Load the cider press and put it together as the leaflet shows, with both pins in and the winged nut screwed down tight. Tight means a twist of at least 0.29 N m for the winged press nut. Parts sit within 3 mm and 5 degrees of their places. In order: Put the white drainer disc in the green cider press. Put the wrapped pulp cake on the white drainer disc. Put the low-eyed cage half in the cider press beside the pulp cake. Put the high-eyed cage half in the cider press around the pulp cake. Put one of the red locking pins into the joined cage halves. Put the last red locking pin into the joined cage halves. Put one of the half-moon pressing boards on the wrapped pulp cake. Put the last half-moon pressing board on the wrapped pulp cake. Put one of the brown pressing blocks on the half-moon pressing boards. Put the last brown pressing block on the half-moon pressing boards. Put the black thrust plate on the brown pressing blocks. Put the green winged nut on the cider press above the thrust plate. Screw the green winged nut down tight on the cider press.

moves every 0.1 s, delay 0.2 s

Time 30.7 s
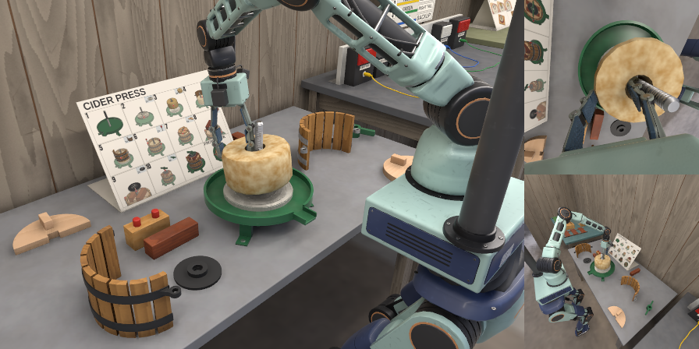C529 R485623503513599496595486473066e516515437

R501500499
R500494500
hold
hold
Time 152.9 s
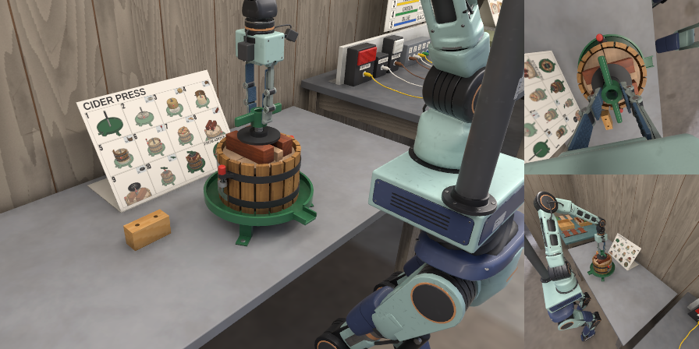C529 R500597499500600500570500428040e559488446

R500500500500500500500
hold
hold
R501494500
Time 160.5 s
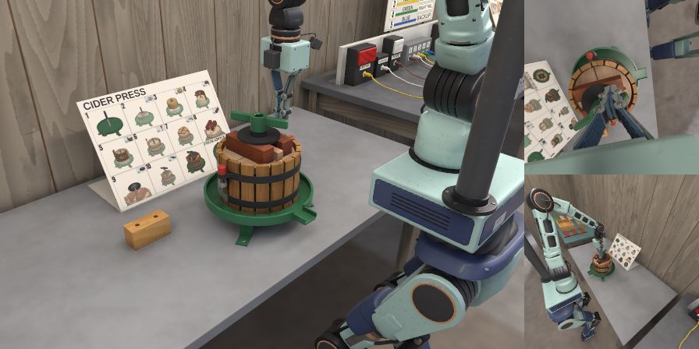C529 R512601493499600500570501428000e571483448

R453501485
R458501501
R468501511
R480500513
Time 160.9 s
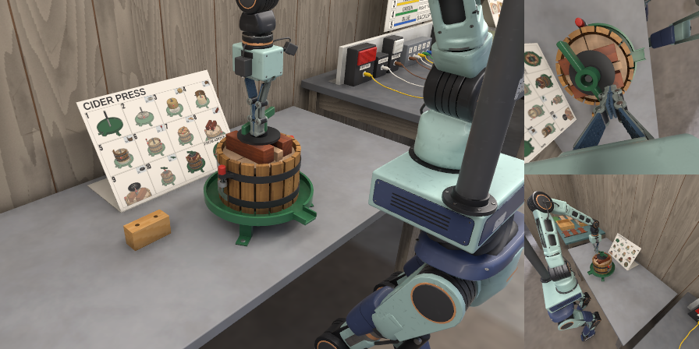C529 R496601486501600500570500428000e561488442

R488500511
R494500506
hold
hold
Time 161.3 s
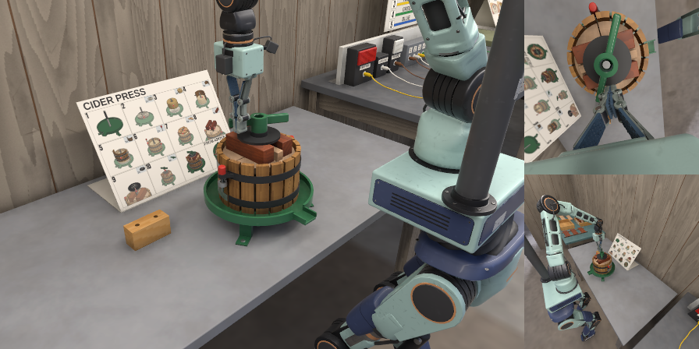C529 R488601490501600500570499428000e551493442

hold
R500500502
R498500503
R497500505501500499500
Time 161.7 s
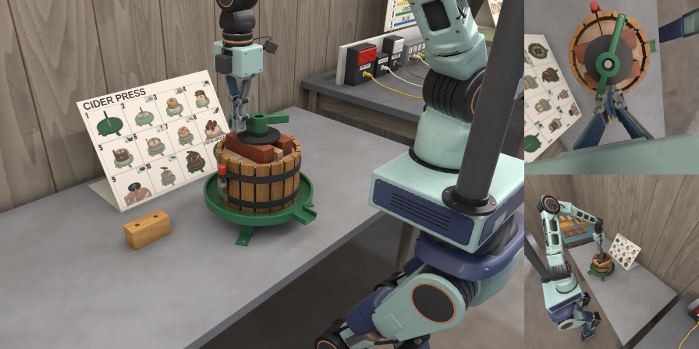C529 R488601491500600500570500428000e551493442

R497500505
R497500505500500500500
R498500506
R498500506
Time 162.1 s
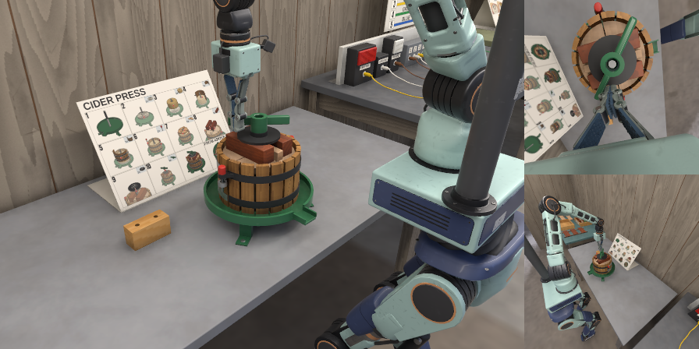C529 R487601492501600500570500428000e549494443

R498500505
R498500506
R498500507
R498500507
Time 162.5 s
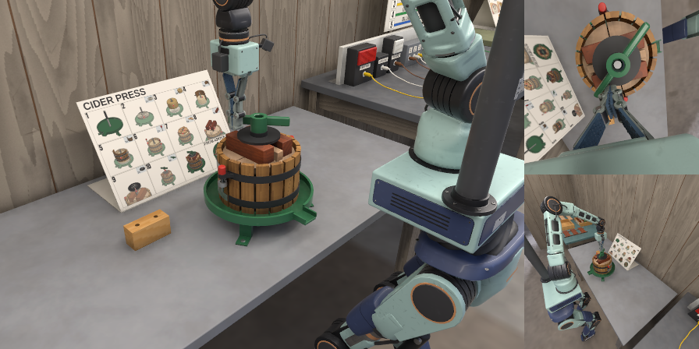C529 R486601495501600500570499428000e547495444

R498500507
R499500509
R499500510
R499500511
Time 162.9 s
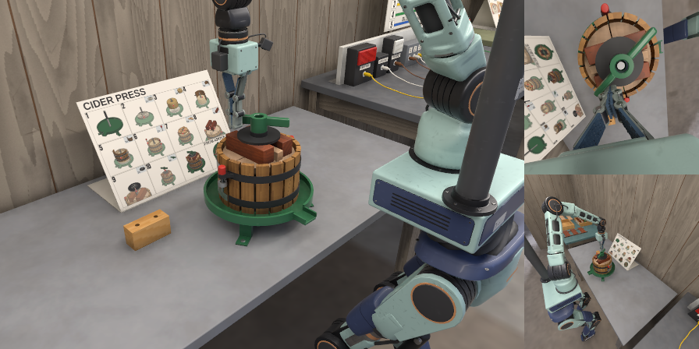C529 R486601496501600499570499428000e547495445

R499500500500500500500
hold
R499500499501500500500
R500500500
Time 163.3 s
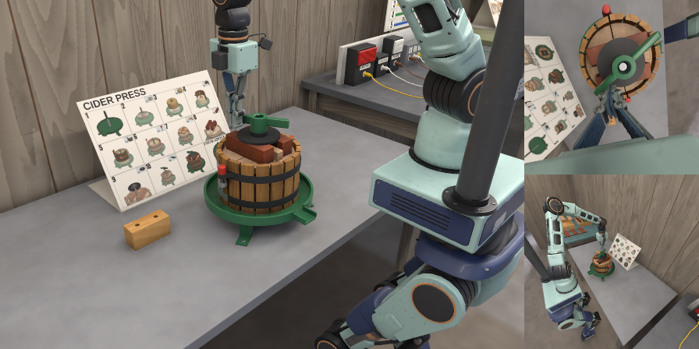C529 R486601497501600499570499428000e546495445

hold
hold
R500490497
R500481495
